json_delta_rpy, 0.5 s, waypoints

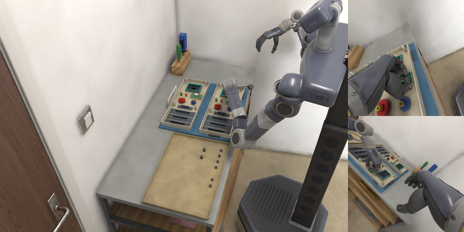R 353 -387 231, 11 22 -97, 84 50 21, 66, tips 14 6 125, 21 87 126, 4 87 125, -12 88 122, -28 89 109. L 408 -120 28, -11 -8 -99, -37 93 -3, 0, tips 18 -36 107, 20 -54 108, 6 -45 62, -10 -43 56, -22 -42 51. Base. Camera -84 1281 1228, 41 -63 -66, -86 -51 -5

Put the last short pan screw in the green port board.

{"right": {"position": {"x": -0.1, "y": 0.0, "z": 0.3}, "thumb": {"thumb_x": 0.8, "thumb_y": -0.4, "thumb_z": 0.1}, "index": {"index_x": -0.1, "index_y": -0.1, "index_z": 0.1}, "middle": {"middle_x": 0.0, "middle_y": -0.1, "middle_z": 0.1}, "ring": {"ring_x": -0.1, "ring_y": 0.7, "ring_z": 0.0}, "little": {"little_x": 0.7, "little_y": 1.0, "little_z": -0.5}}, "left": {"position": {"x": 0.0, "y": 0.0, "z": -2.0}, "rotation": {"roll": -0.2, "pitch": -0.2, "yaw": 0.0}, "grip": 0.01, "thumb": {"thumb_x": 1.1, "thumb_y": -2.0, "thumb_z": -1.1}, "index": {"index_x": 0.0, "index_y": 2.0, "index_z": -0.9}, "middle": {"middle_x": 0.0, "middle_y": 0.0, "middle_z": -0.1}, "ring": {"ring_x": -0.2, "ring_y": 0.6, "ring_z": -0.4}, "little": {"little_x": 0.6, "little_y": 1.0, "little_z": 0.6}}, "base": {"forward": 0.0, "left": -0.1, "turn_left": 0.0}}
